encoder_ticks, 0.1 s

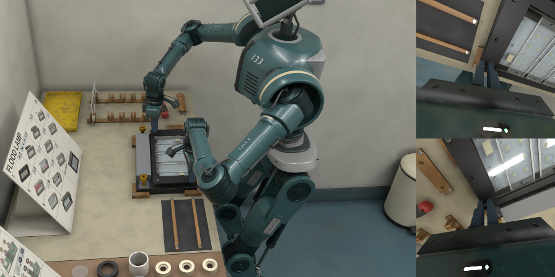R joints 66 47 -92 104 69 -76 -107, 417 -201 65, 0 0 -100, 22 97 0, 8. L joints 56 35 -91 121 -126 87 96, 301 90 64, 1 0 -100, 14 -99 0, 8. Torso joints 452. Base. Camera 461 1297 1124, -14 -80 -59, -99 12 7
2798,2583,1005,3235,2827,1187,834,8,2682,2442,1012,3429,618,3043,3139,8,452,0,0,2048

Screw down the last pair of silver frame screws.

2779,2582,1029,3234,2819,1173,1159,0,2742,2439,948,3430,649,3002,2809,0,452,0,0,2048
